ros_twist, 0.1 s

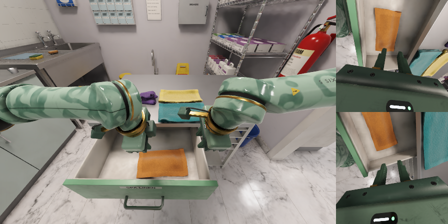R 454 -110 911, 31 8 -95, 95 0 31, 29. L 450 67 909, 30 -12 -95, 95 0 30, 30. Base. Head 0 40. Camera 226 0 1222, 77 0 -64, 0 -100 0

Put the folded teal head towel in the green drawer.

right_twist: {linear: {x: 0.203, y: -0.060, z: 0.000}, angular: {x: 0.06, y: -0.39, z: -0.02}}
right_gripper: {position: 0.025}
left_twist: {linear: {x: 0.201, y: -0.067, z: -0.004}, angular: {x: 0.10, y: -0.37, z: -0.05}}
left_gripper: {position: 0.026}
cmd_vel: {linear: {x: 0.000, y: 0.000}, angular: {z: 0.00}}
head: {pan: 0.00, tilt: 0.00}
